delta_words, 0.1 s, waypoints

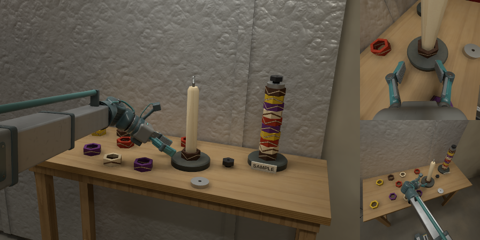R -20 457 1094, 81 57 14, 17 0 -99, 70. Camera 506, 1 31 95, 100 -3 0

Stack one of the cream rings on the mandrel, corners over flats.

R left 28 up 7 away 50 ccw 8
